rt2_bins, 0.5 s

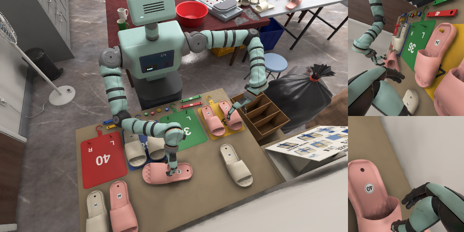R 620 -107 902, -1 -39 -92, 100 -5 1, 37, tips 12 15 105, 18 65 106, 4 64 106. L 479 345 925, 42 -1 -91, -1 100 -1, 81, tips 13 15 101, 18 -93 102, 4 -94 103. Base. Camera 804 -139 1715, -48 16 -86, 32 95 0

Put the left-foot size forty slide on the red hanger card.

0 142 138 128 119 127 98 0 128 108 124 128 148 123 128 148 124 128 128 128 128 128 128 0 128 128 128 128 128 128 128 128 128 128 128 128
